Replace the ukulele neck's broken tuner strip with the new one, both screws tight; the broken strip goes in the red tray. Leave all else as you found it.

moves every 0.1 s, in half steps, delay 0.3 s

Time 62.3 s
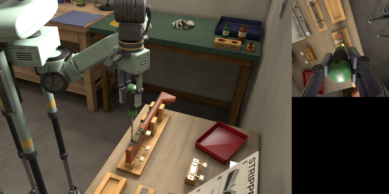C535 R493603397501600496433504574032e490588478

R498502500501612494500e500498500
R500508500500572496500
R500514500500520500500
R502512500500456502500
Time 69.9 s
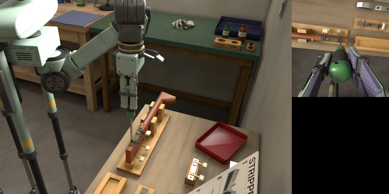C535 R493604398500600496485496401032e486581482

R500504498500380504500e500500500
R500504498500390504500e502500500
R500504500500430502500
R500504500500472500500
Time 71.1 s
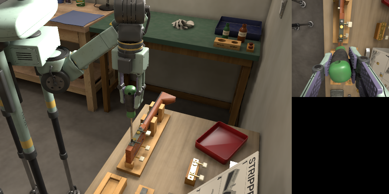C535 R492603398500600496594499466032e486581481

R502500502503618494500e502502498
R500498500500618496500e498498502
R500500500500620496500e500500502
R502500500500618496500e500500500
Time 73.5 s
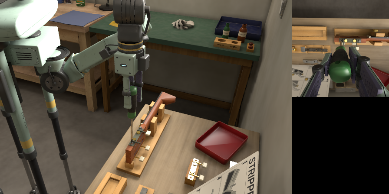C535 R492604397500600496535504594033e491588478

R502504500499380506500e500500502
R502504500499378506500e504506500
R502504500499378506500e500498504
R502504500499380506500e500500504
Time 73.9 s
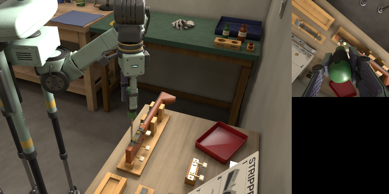C535 R493604397501600496463504593032e487583481

R502504502499382506500e502504502
R500504502500382504500e500502504
R500504502500382504500e502504502
R500504500500380504500e504506500
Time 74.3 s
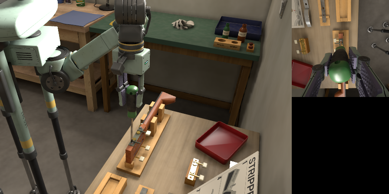C535 R493604397501600496405502531032e487582481

R500504500499380506500e500498504
R500504500499380506500e491488509
R500504500500382504500e491490507
R498504500500378504500e498498504
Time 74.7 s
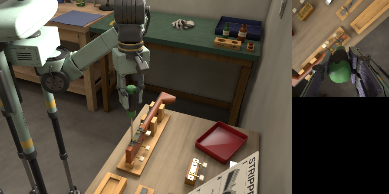C535 R493604398501600496414499448032e487583481

R500504500500380504500e502502502
R500504500500382504500e502502502
R500504498500382504500e500502502
R500504498500378504500e500502500
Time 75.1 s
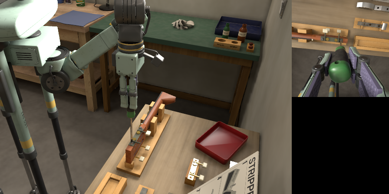C535 R492604398501600496485497401032e486581482

R500504498500378504500e500502500
R500504498500390504500e502502502
R500504498500426502500
hold
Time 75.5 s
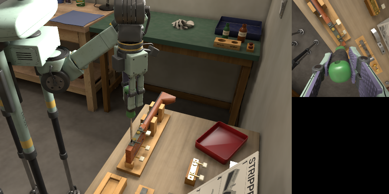C535 R492604398500600496566497425032e486581482

hold
hold
R502496500e504508496
R502488500500506500500e507510493
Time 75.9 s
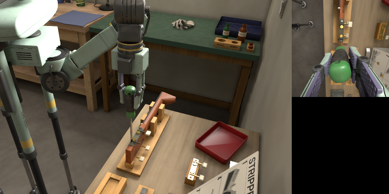C535 R492604398500600496595499468032e485580482

R502488500500546498500e513520487
R500494502500592496500e521530484
R500500502501614494500e521530486
R502500500501618494500e511516493
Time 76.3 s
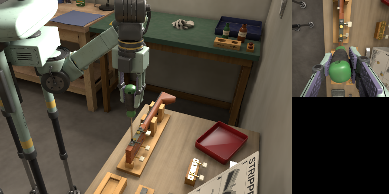C535 R492603398500600496593499463032e486581481

R502500500500616496500e502504498
R500500500500618496500e500500500
R502500500501620494500e500500500
R502500500501616494500e500500500
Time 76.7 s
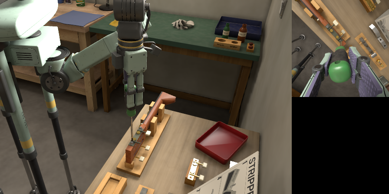C535 R493602398501600496536496407032e490586478

R500500500500616496500e500500500
R500500500500620496500e500500500
R502498498500618496500e500500498
R502498498501618494500e500500498
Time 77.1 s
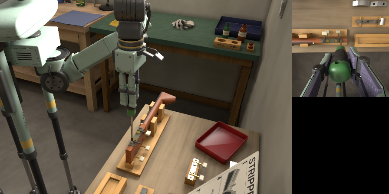C535 R493602398501600496452497412032e490587478

R500500498501618494500e500500498
R498500498500618496500e500500500
R498500498500616496500e500500498
R500500498500618496500e500500498
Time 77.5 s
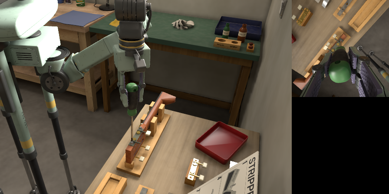C535 R493602398501600496402500480032e490587478

R500500500501620494500e500500498
R498500500501620494500e498498500
R498500500501620494500e498498500
R498498500502618496500e500500496
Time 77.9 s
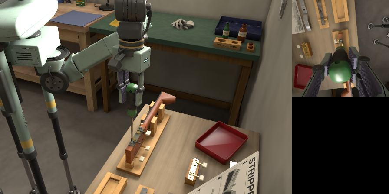C535 R493602397500600496420503560032e490587478

R498498500502616496500e500498498
R498502500500612496500e500500502
R500510500500572498500
R500514500500520500500
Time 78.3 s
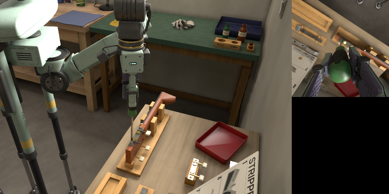C535 R493602397500600496495504600032e490587478

R500510500500456502500
R500504500500408502500e478466522
R502504500500386504500
R504504500499380506500e481474514
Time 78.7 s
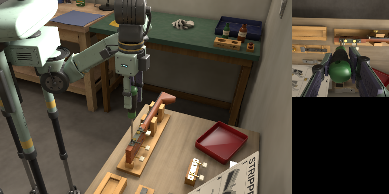C535 R492604397500600496531504595033e490588478

R504504500499380506500e494492505
R502504500500382504500e500500502
R502504500500382504500e502500502
R502504500500382504500e502502502
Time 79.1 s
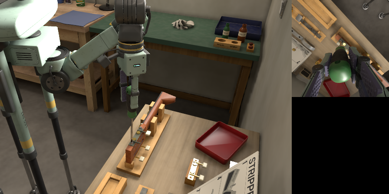C535 R493604397500600495452504588032e486581482

R502504502499380506500e500502502
R502504502500380504500e500502502
R500504502500380504500e502502502
R500504500499380506500e502502500
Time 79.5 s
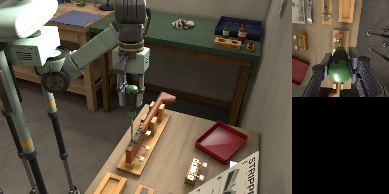C535 R493604397501600496402502521032e486581482

R500504500499378506500e502502500
R500504500499380506500e502502500
R500504500500382504500e502502502
R498504500499380506500e502504502
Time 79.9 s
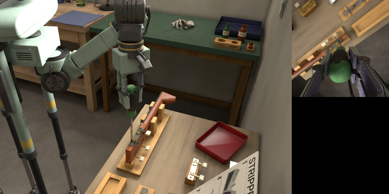C535 R493604398501600496421498438032e486581482

R498504500499380506500e502504502
R498504500500382504500e502502500
R500504500500380504500e502504500
R500504498499380506500e502504500
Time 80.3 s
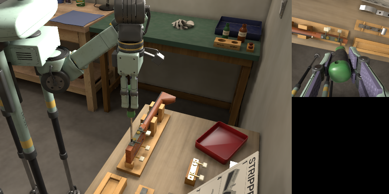C535 R493604398501600496494496400032e486581482

R500504498499378506500e502504500
R500504498500388504500e502502500
R500504498500428502500
hold
